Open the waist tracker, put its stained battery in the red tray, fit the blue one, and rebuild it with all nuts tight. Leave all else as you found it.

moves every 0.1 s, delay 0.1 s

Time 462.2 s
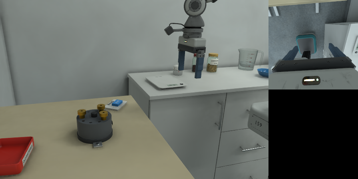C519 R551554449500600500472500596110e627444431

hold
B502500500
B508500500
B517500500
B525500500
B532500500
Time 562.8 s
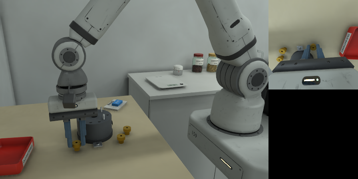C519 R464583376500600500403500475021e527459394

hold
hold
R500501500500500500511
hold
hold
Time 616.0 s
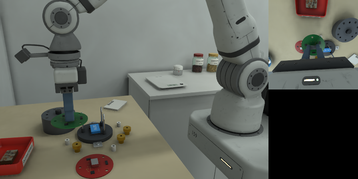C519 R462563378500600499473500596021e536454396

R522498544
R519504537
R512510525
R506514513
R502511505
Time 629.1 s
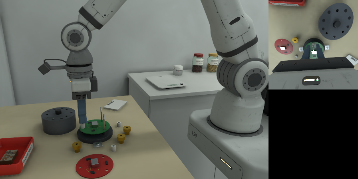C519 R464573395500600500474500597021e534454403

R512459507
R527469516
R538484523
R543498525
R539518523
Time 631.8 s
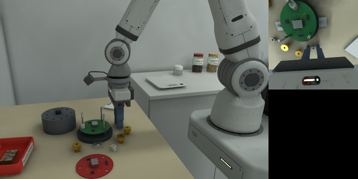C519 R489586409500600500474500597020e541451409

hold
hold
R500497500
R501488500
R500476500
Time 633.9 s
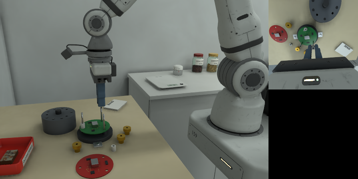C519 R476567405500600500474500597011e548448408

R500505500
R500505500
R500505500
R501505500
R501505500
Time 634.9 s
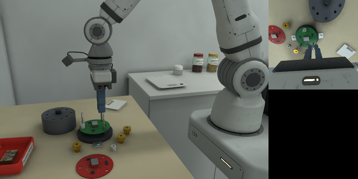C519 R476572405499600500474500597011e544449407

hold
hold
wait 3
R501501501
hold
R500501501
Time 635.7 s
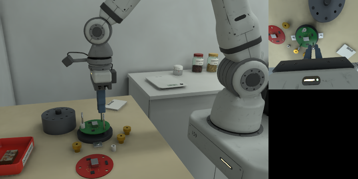C519 R476572405500600500474500597011e544449407

hold
hold
R500500500
R500500499
hold
hold
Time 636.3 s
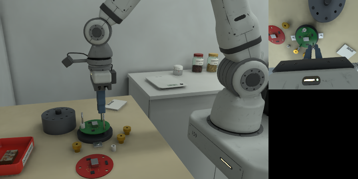C519 R476572405500600500474500597011e544450407

hold
R501500500
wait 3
R500500500
hold
hold
R500501500
R500503500
R500504500
R500505500
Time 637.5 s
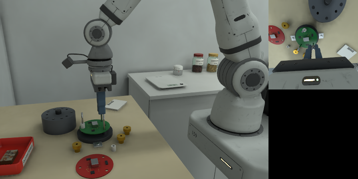C519 R476573405500600500474500597011e543450407

R500505500
R500505500
R500505500
R500505500
R500505500
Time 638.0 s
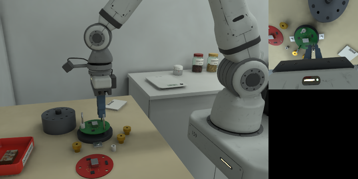C519 R476576405500600500474500597011e541451407

R501505501
R501505501
R500504500
R500505500
R500505500
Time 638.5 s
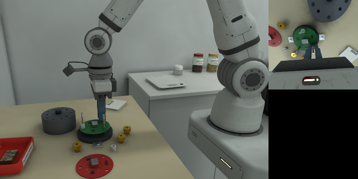C519 R476579405500600500474500597011e539451407

R500504500
hold
R500500500
hold
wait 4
R500500500500500500510
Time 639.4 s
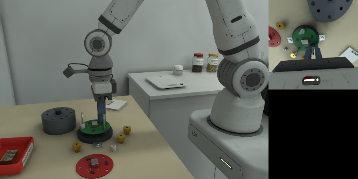C519 R476580405500600500474500597011e539452407

hold
hold
hold
R501493500
R501482500
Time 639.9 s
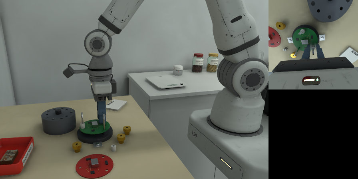C519 R476580405500600500474500597021e539452407

R500471500
R500465500
R503467492
R509476479
R514486466
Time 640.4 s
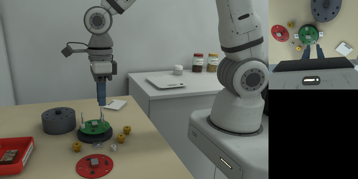C519 R477564403500600500474500597021e549448407

R517495457
R518506455
R517519458
R513529467
R507535480
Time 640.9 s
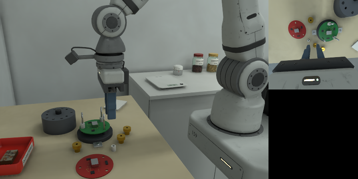C519 R486567381500600501474499597021e554447401

R503533491
R501525496
R501515499
R501506500
hold
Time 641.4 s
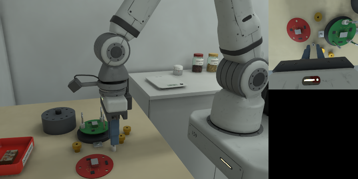C519 R488580377500600500474500597021e544450396

hold
R500506500
R500512500
R499512500
R499510500
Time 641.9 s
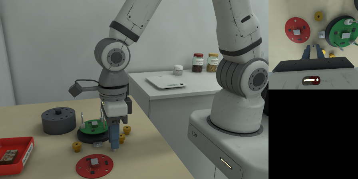C519 R487584376500600500474500597021e542451396

R500507500
R500504500
R500502500
hold
hold
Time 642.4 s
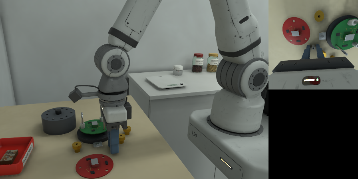C519 R487586376500600500474500597021e539453395

R501499500500500500485
hold
hold
hold
hold
hold
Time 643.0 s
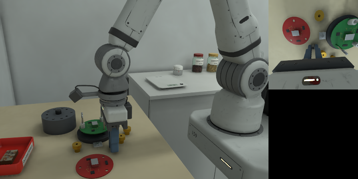C519 R487586376500600500474500597011e540452395

R500498500
R500489500
R500478501
R500468502
R498461504
R493460513
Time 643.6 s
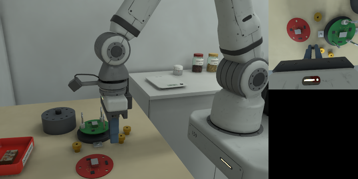C519 R487578377500600500474500597011e546449397

R489465523
R485481530
R484496531
R488506523
R493509513
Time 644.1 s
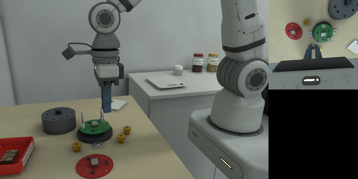C519 R481564389500600499474501597011e553447403

R498507505
R500503502
hold
hold
hold
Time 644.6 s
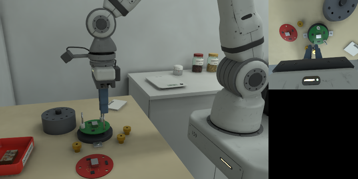C519 R480567393500600500474500597011e550448404

R500502499
R500504499
R500505500
R500505500
R500505500
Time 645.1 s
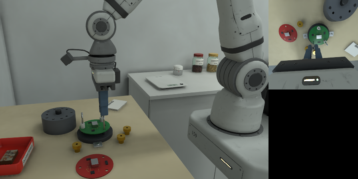C519 R480568392500600500474500597011e549448404

R500505500
R500505500
R500505500
R500505500
R500505500
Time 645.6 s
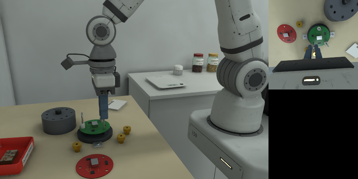C519 R480571392500600500474500597011e547449403

R500505500
R500500500
hold
hold
hold
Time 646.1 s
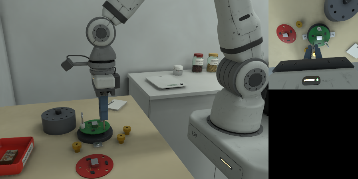C519 R480572392500600500474500597011e546449403

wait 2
R501500501
R501501501
hold
R500501500
hold
R499500500
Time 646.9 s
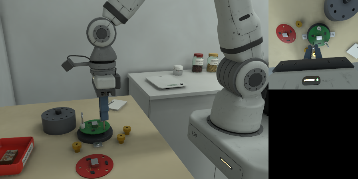C519 R480572393500600500474500597011e546449403

hold
R500500499
hold
hold
hold
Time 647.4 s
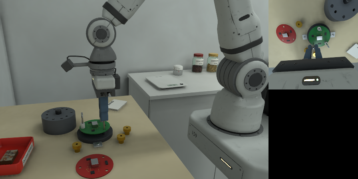C519 R480572392500600500474500597011e546449403

R501500500
hold
hold
R500499500
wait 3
R500501500
R500503500
R500505500
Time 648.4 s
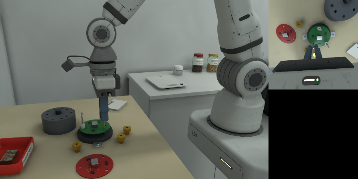C519 R480572392500600500474500597011e546449403

R500506500
R500505500
R500505500
R500505500
R500505500
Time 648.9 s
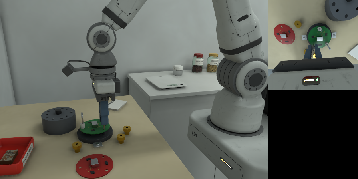C519 R480575392500600500474500597011e544450403

R500505500
R500505500
R500505500
R500505500
R500505500
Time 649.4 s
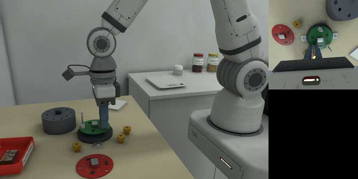C519 R480578392500600500474500597011e542451403

R500505500
R501504500
R500500500
hold
hold
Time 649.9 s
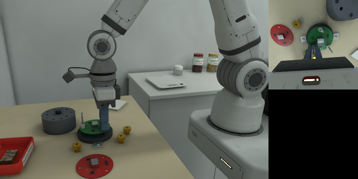C519 R480580392500600500474500597011e541451402

hold
hold
hold
R500500500500500500510
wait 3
R501499500
R501491500
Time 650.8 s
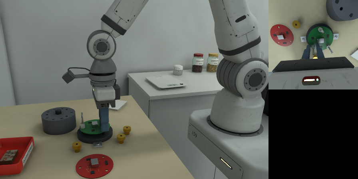C519 R480580392500600500474500597021e541451402

R500479500
R500470500
R500465500500500500511
R499469488
R499479472
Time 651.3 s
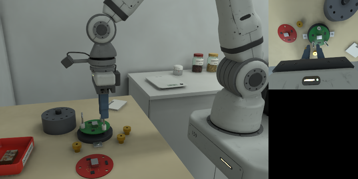C519 R480568392500600500474500597021e549448404

R497489459
R497497452
R497509452
R497522456
R497532467
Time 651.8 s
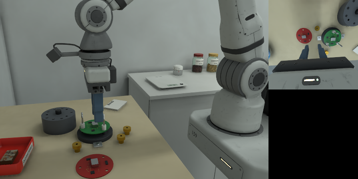C519 R478563371500600500474499597032e548449397

R499536481
R500532492
R500524497
R500513499
hold
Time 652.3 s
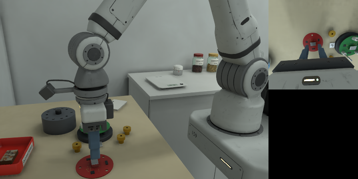C519 R477579361500600500474500597032e537455389

R500500500
R500500500
hold
R500503500
R500508500
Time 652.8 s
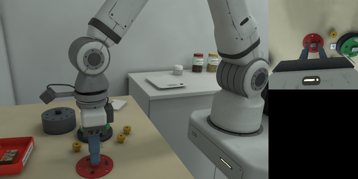C519 R477581361500600500474500597032e536455388

R500511500500499500500
R500510500
R501507500
R501504500
R500502500
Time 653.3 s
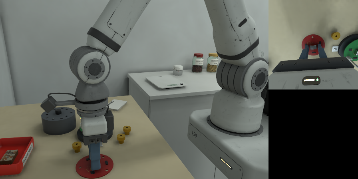C519 R478586361500600500473500596032e533457387

hold
hold
R500499500500500500481
hold
hold
hold
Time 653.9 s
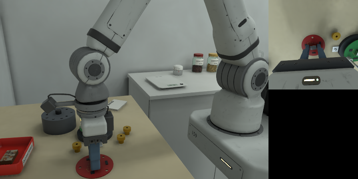C519 R477586361500600500473500596024e533457387

hold
hold
R501497500
R501486500500500500490
R500473501
R500461503
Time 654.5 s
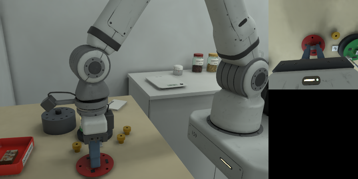C519 R478583361500600500473500596021e535456388

R499456509
R496462526
R493474543
R491487552
R492496553
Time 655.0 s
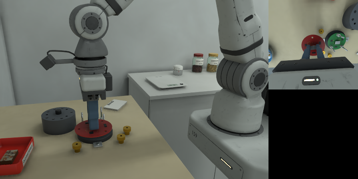C519 R476564372500600499473500596021e546450397

R493501550
R493504543501501500500
R495508529
R497509516
R499505507
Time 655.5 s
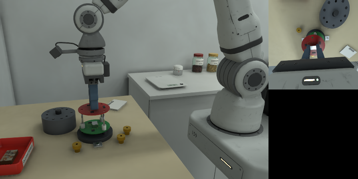C519 R472565395500600500474501597021e545449404

hold
hold
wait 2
R500500500
R500501500
R500503500
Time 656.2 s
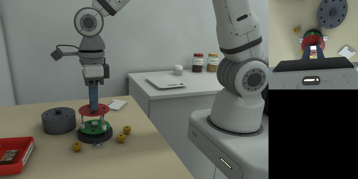C519 R472566397500600500474500597021e545449405

R500504500
R500505500
R500505500
R500505500
R500505500
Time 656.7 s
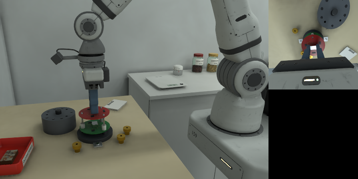C519 R472569397500600500474500597021e543450405

R500505500
R500505500
R500505500
R500504500
R500504500
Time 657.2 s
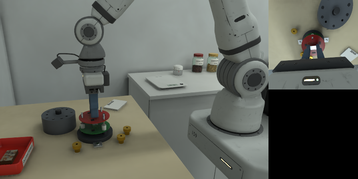C519 R472572397500600500474500597021e541451405

R500505500
R500505500
R500505500
R500505500
R500505500
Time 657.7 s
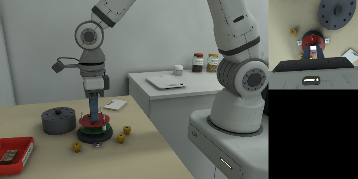C519 R472574397500600500474500597021e539452404

R500505500
R500504500
R500500500
hold
hold
